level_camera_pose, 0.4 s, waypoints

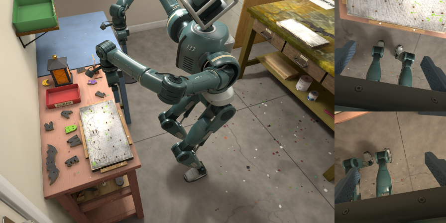R -241 752 1147, 0 100 0, -33 0 94, 110. L -224 720 765, 0 100 0, -33 0 94, 110. Base. Camera 1027, 1 74 67, 100 -1 0
R440688537500600500467500594110 L444680441500600500467500594110 B500500500

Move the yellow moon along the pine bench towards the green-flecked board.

B502497508
